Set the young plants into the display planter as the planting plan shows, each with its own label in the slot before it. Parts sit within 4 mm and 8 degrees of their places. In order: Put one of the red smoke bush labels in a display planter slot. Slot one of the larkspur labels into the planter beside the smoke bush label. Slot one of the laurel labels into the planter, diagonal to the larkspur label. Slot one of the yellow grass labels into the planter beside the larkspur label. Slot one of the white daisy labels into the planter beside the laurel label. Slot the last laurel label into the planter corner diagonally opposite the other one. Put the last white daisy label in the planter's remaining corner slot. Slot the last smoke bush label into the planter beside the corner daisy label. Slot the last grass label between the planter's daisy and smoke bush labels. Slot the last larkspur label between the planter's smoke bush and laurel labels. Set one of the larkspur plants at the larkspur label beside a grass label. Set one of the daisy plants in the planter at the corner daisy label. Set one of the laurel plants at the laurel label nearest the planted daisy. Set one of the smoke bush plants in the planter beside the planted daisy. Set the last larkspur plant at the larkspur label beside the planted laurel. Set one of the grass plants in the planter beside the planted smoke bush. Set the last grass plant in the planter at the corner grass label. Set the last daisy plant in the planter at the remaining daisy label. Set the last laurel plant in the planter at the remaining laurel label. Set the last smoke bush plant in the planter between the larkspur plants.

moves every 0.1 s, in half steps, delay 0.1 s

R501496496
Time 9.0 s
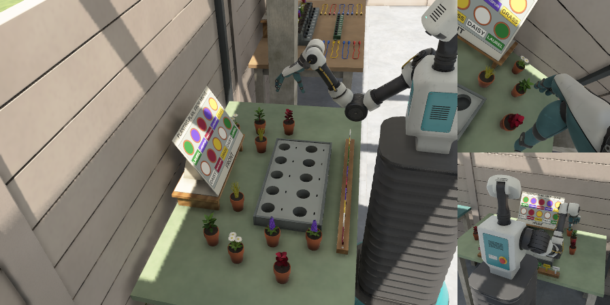C538 R553735660500600500405500532096t515488623i521606624m504606625r487607622l472604602e621744625

hold
Ri501500500r500489501l500498501
Ri502500500m501500500r500458494l502476507
Rm502500500r502436467l506446496
Rm502500500r503448447l507438468
Ri501500500r502475456l504461454
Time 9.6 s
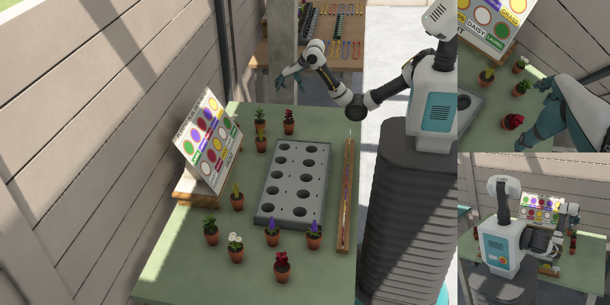C538 R553735660500600500405500532096t515488623i523605624m505606625r488564615l474579609e621744625

Rl502488462
hold
Rr500501495l501500494
Rr500500498l500500498 B499502499
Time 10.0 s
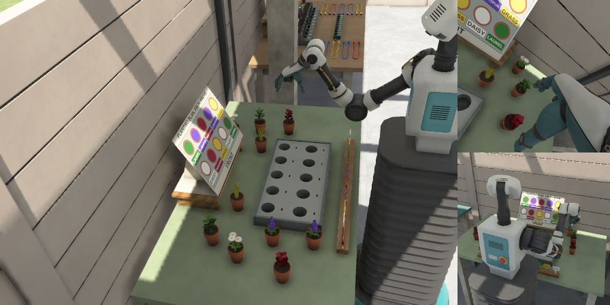C538 R553735660500600500405500532096t515488623i524605624m506606625r490539571l479539562e621744625

Rr500500498 B498506498
Rr500500498 B495512495
Rr500500498 B492518493
B490524490
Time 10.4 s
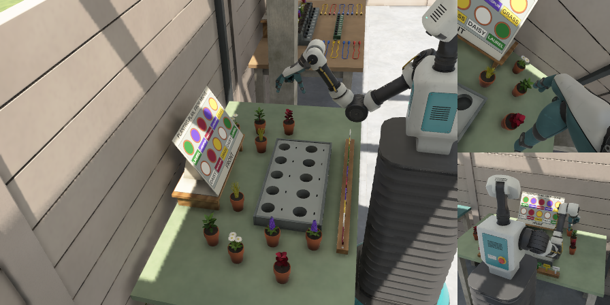C538 R553736658500600499405500533096t515488623i524605624m506606625r490540568l478539560e621744622

Rr500501499 B488530488
B487535486
B485539485
B483542483
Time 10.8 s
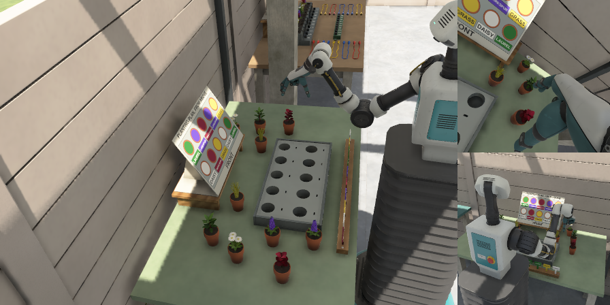C538 R558735648500600500407500536096t515488623i524605624m506606625r490540566l478539560e624744609

B481547481
B481550480
B480552479
B479553479
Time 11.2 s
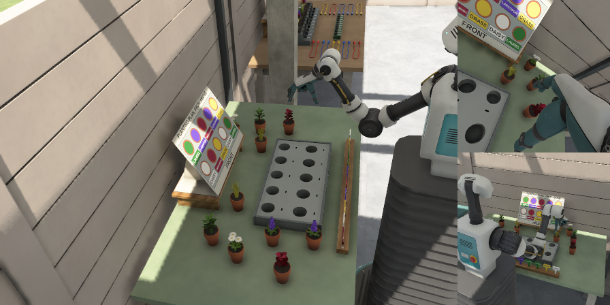C538 R564735632500600499409500541096t515488623i524605624m506606625r490540566l478539560e628744590

B478555478
B479555478
B479554479
B479554479
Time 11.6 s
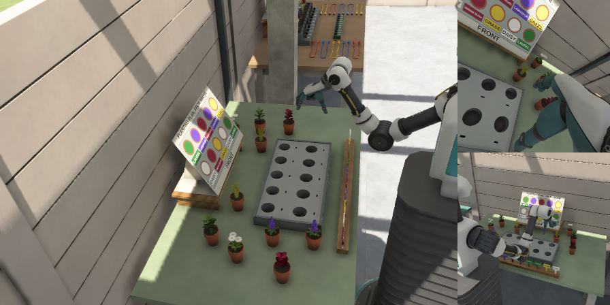C538 R570735613500600500412500547096t515488623i524605624m506606625r490540566l478539560e631744567

B480551479
B481548480
B482546482
B484542484
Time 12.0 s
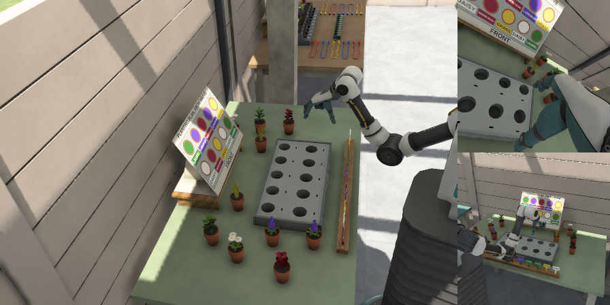C538 R575735594500600500415500553096t515488623i524605624m506606625r490540566l478539560e633744545

B485538485
B487533487
B489526489
B491521491
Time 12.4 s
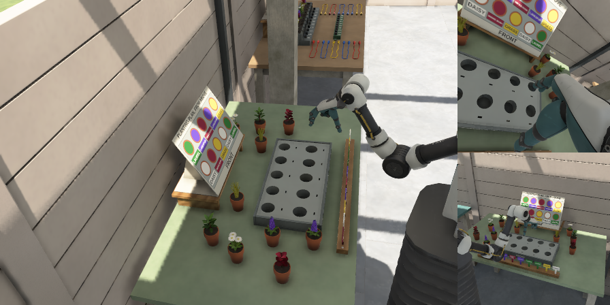C538 R577735580500600500417500556096t515488623i524605624m506606625r490540566l478539560e634744528

B494516494
B496510496
hold
hold
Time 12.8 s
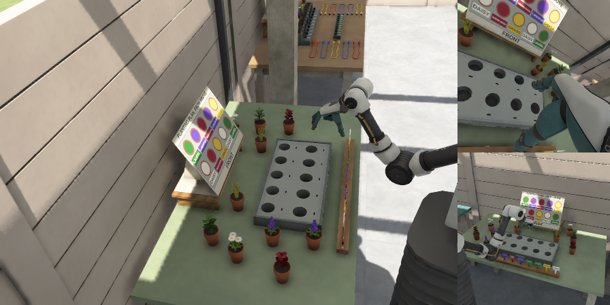C538 R578735574500600500419500558096t515488623i524605624m506606625r490540566l478539560e634744521

R502498501
hold
hold
hold
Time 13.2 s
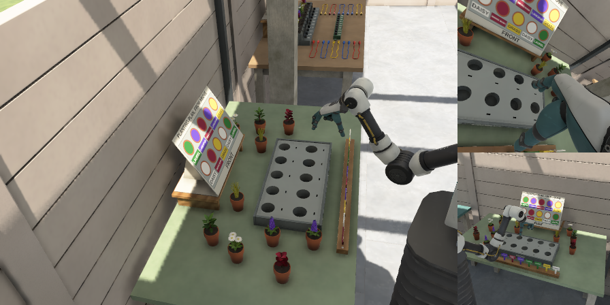C538 R579736575500600499419500558096t515488623i524605624m506606625r490540566l478539560e634744521

hold
hold
hold
R501498498
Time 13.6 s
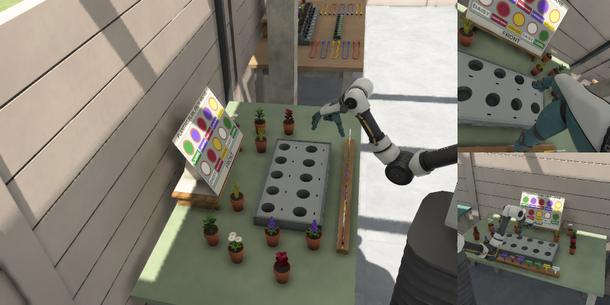C538 R578735574500600500419500558096t515488623i524605624m506606625r490540566l478539560e633744521

R500506496e501510503
R500522496e501528503
R500542496e501546503
R501552498e503554503
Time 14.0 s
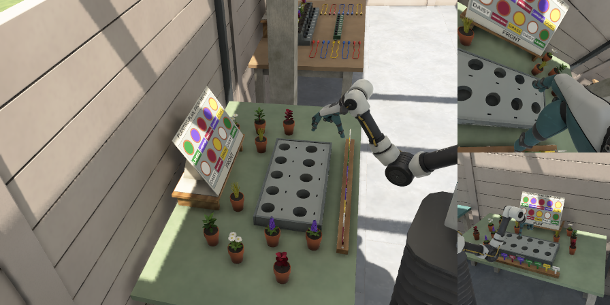C538 R578738574500600500419500558096t515488623i524605624m506606625r490540566l478539560e633747520

R501554498e503554503
R501544498e500550504
R501538496e498546506
R500532496e497544507
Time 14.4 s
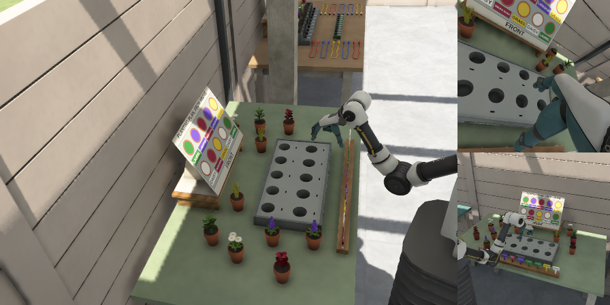C538 R578750574500600499419500558096t515488623i524605624m506606625r490540566l478539560e634758520

R500522496e492538510
hold
hold
hold
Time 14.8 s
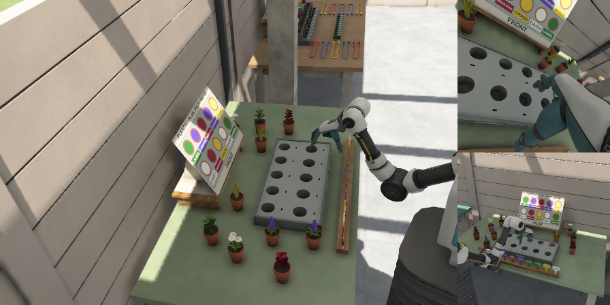C538 R578755574500600499419500558096t515488623i524605624m506606625r490540566l478539560e632766522

hold
R501500496
Rt500501500i500499500m500499500
R506504491502496501500t500512501i500485501m500488500
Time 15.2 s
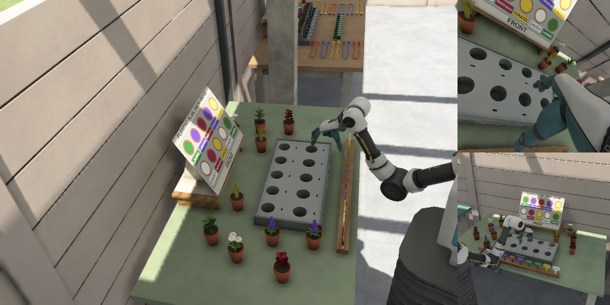C538 R578755574500600500419500558096t515488623i524605624m506606625r490540566l478539560e632765522

R516514481501492503500i500485501
R528526468502486505500t500514501i500487500m500488500
R538536459503482508500t500511500i500489500m500488500
R544544449504476510500t500512500i500488500m500488500
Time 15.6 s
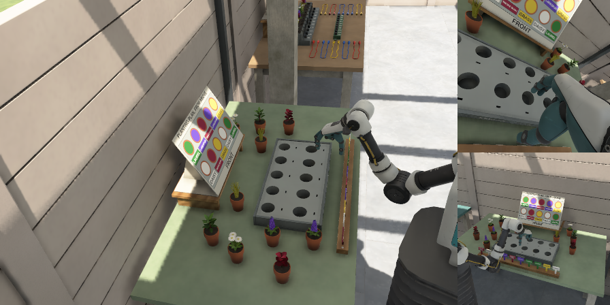C538 R581758571498600501416498554077t515500624i524590625m506594625r490540566l478539560e637769520

R550552445504474512500t500513500i500488500m500488500
R548550444503474510500t500512500i500488500m500488500
R543544451503476510500t500510500i500488500m500488500
R533536459503480508500t500509500i500488500m500488500
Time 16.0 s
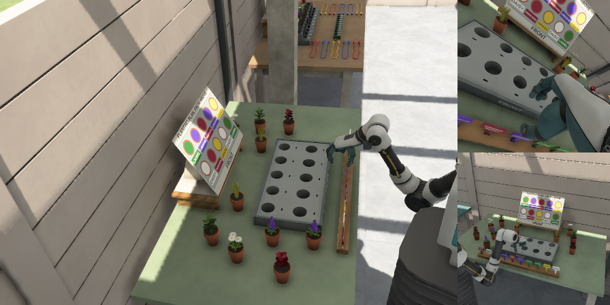C538 R591768561490600503408490539048t515515624i524576625m506580625r490540566l478539560e658780517

R526528467501486507500t500509500i500495500m500488500
R515516478500492504500t500510500i500495500m500495500
R506506490499496502500t500504500i500497500m500495500
Rt500504500
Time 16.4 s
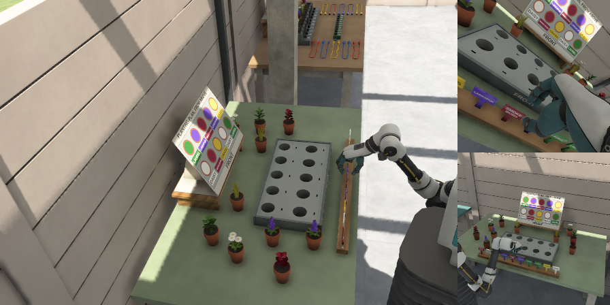C538 R596774555485599503405485528025t515526625i524566626m506566626r490540566l478539560e675783516

Rt500503499i500498499m500497499
Rt501510497i499495498m500494498r500500498l501500498
R499496497t500503499i500498499m500498499r500499500l501500500
Rt500507499i500497500m500497499r500500498l500500498
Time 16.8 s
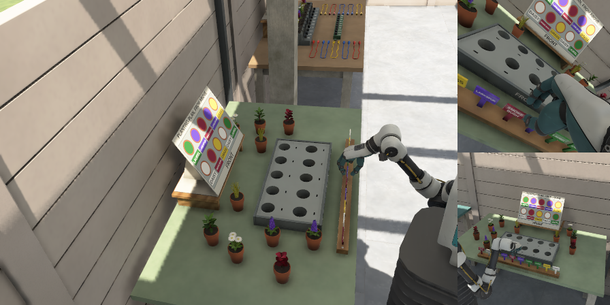C538 R596774554485599503405485528016t515531624i523562625m506562625r490541566l479539559e676783516

R500494496t501509497i500496499m500496498r500500497l500500497
R498494495t501509497l501500497
Rt499493502i500504501m500504502r500500502l500500502
Rr500500502l500500502
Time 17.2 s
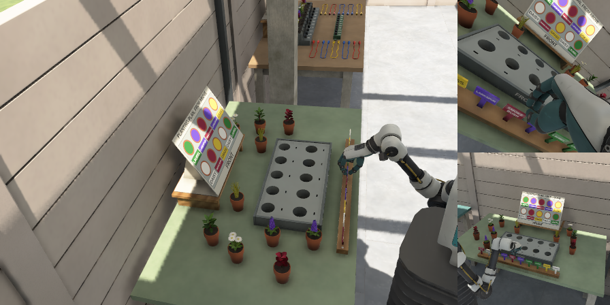C538 R596774554485599503405485528001t516541621i523557623m506557623r490540563l479539556e676783516

Rr500500502
Rr500500501l500500501
R499500497
R494512500r500500501
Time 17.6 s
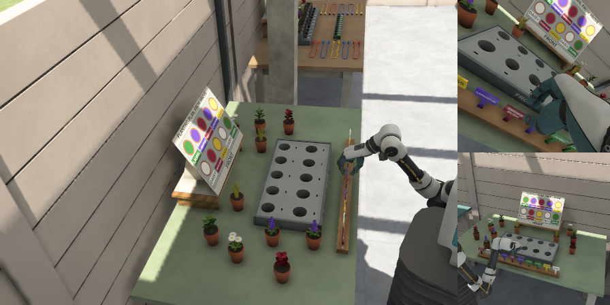C538 R596774554485599503405485528017t515531624i523563625m506563625r490540565l478539559e676783516

R487526499501498498500
R490534498
R494534498500498500500t500505500i500496500m500495500
R499528497
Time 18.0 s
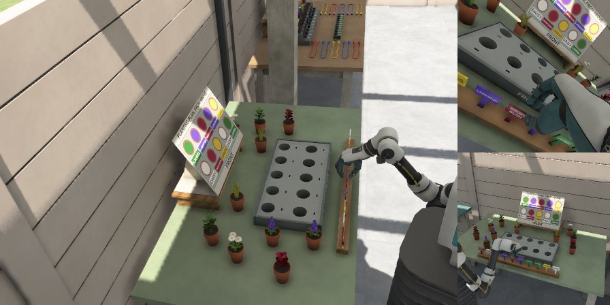C538 R595779554486599503405486527017t515530624i523563625m506563626r490540566l478539559e674785512

R501520498t500505500i500495500m500494500
Rt500505500i500495500m500494500
Rt500505500i500495500m500494500
Rt500499500i500495500m500494500
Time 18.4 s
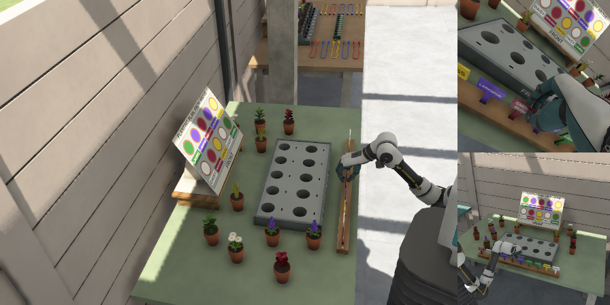C538 R595783555486599502405485527007t515536625i523557625m506557626r490540566l478539559e676785510

Ri500495500
Rt501507498i500498499m500498498
Rt502517495i499496498m500496497r500501498l501500498
Rt503524491i498493496m499493495r500500497
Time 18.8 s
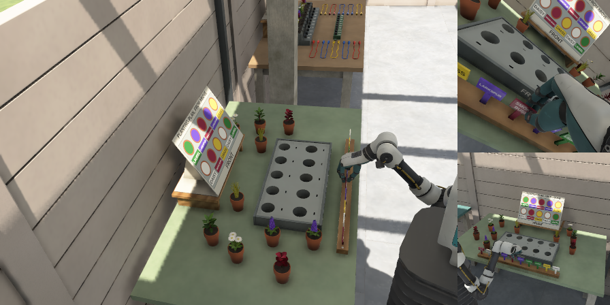C538 R595783555486599503405485527002t515535625i524552626m506552626r490540566l478539559e676785510

R497498497t502523491i498491496m499491495l501501497
R497498497m499490495r500500497
Rr500500497l501501498
Rl500500498
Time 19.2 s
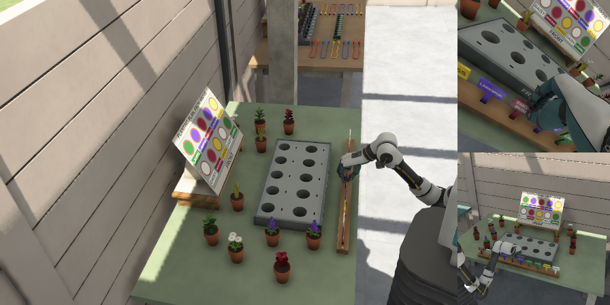C538 R595783554486599502405486527000t515539624i524553625m506553625r490540563l479540556e676786510

Rr500500497l500500498
hold
R496488499r500501497l500501498
R496472499
R494458500
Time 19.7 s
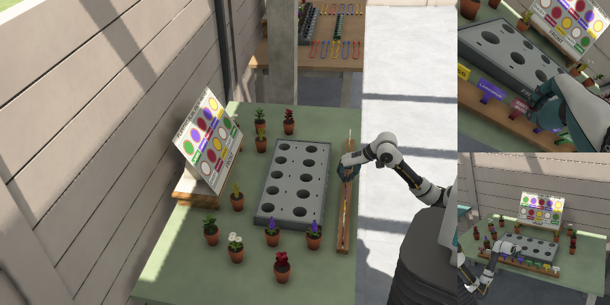C538 R595782554486599502405486527000t515539624i524553625m506553625r490541558l478541553e676786510

R488456502i497491496r500501498l500501498
R472462510
R451472519
R431476528501500503500m500490494r499501499
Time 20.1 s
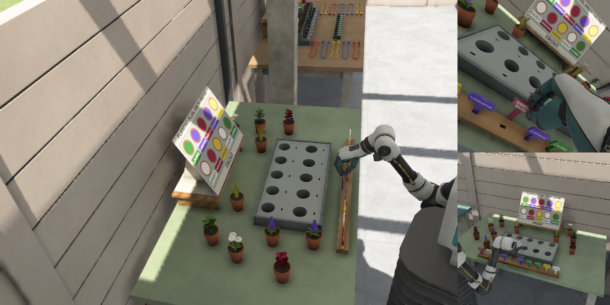C538 R591775556485599502405485527000t515539624i523553625m506553625r490542556l478542551e669784514

R412478536
R404480541503500503500
R402480541503500503500
R404480541503500503500
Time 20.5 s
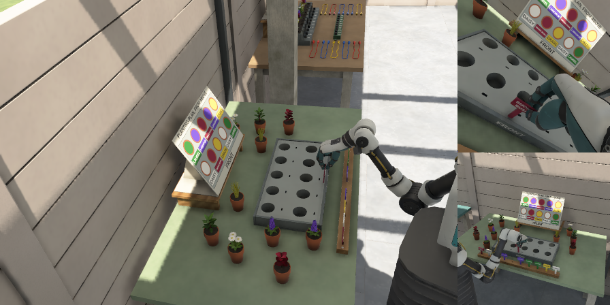C538 R573771564484599503405484526000t515539624i523553625m507552625r490542556l478542551e649779514

R404480541505502504500
R406482540505502504500
R410482537
R420486533503500503500
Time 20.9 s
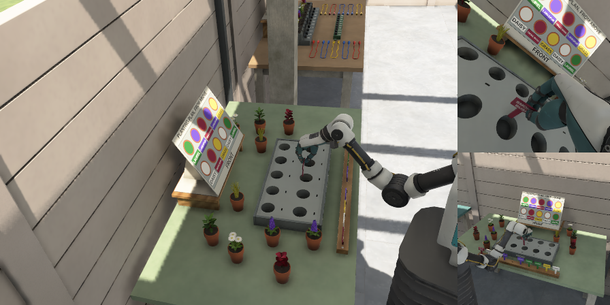C538 R553768573482598504405482526000t515539624i523553625m507552625r490542556l478542551e632768517

R435494528502500505500
R456506519
R477514510
R490514503
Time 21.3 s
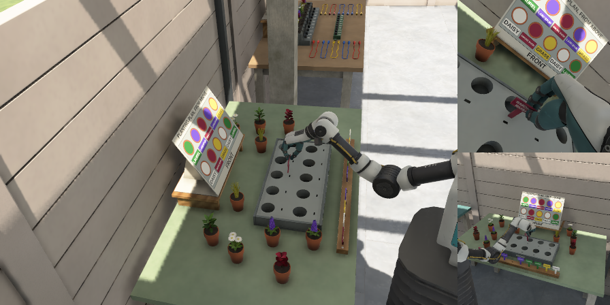C538 R541768578480598504406480526000t515539624i523553625m507552625r490542556l478542551e624759520

R498508499
R501500498502502501500
R501498496
hold
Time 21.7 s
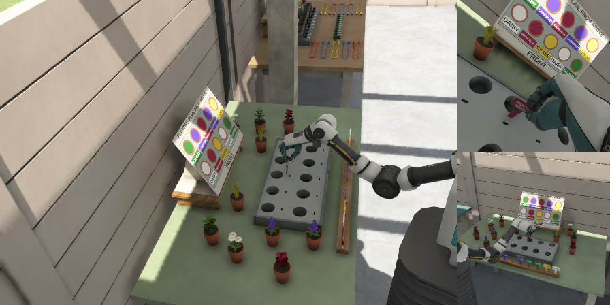C538 R540770579480598505406479527000t515539624i523553625m507552625r490542556l478542551e624759519

hold
R503498499498498495500
R507500499496496490500
R509502499494496489500
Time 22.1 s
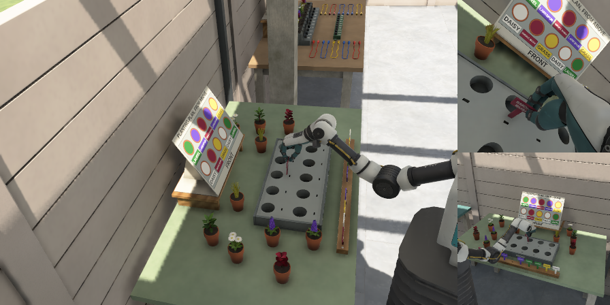C538 R540771578482598504405482526000t515539624i523553625m507552625r490542556l478542551e623759519

R508504497495496491500
R503506497
R501506496
R501508496
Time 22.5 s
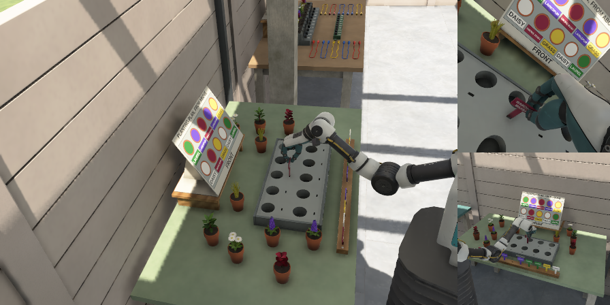C538 R542772578487599501404487524000t515539624i523553625m507552625r490542556l478542551e623756521

R501508496
R499508497
R499508497
R499510497
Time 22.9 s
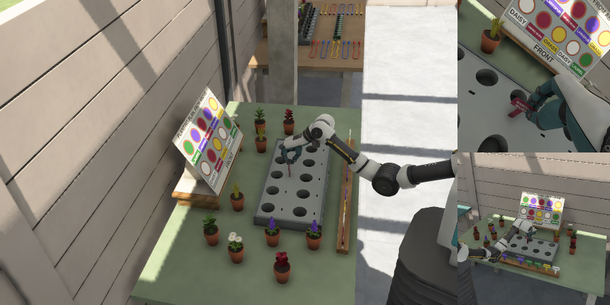C538 R542775578487599501404487524000t515539624i523553625m507552625r490542556l478542551e623757521

R501508496
R501508496
R501508496
R501508498i499492496r500501500
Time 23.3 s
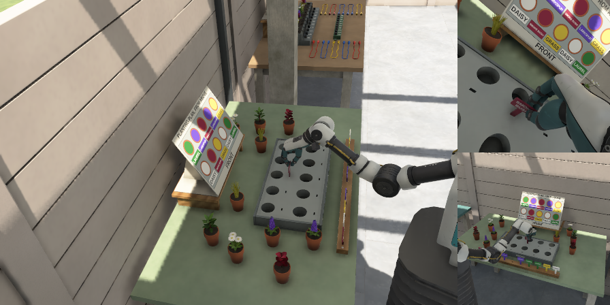C538 R542777578487599501404487524000t515539624i523553625m507552625r490542556l478542551e624758520

R501508498
R501508498
R500510496
R500508496
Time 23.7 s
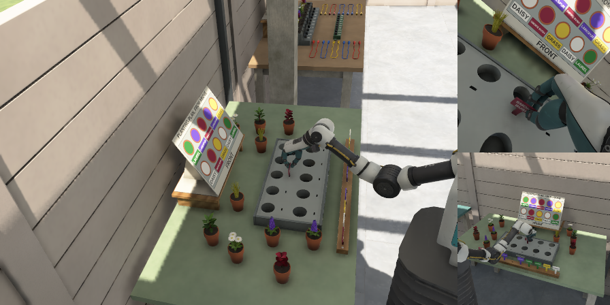C538 R542779578487599501404487524000t515539624i524553624m507552625r490543556l478542551e624759520

R500508496
R501508498
R501506496
hold
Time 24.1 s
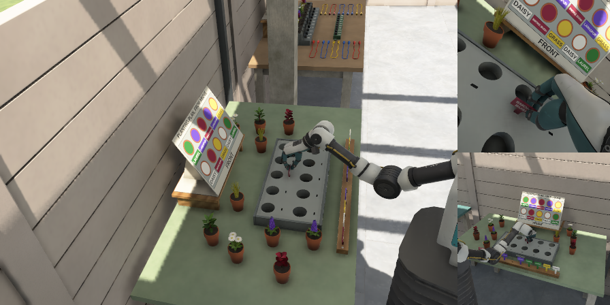C538 R542782578487599501404487524000t515539624i524553624m507552625r490543556l478542551e625760520

hold
hold
Ri498493497
hold
R501494496
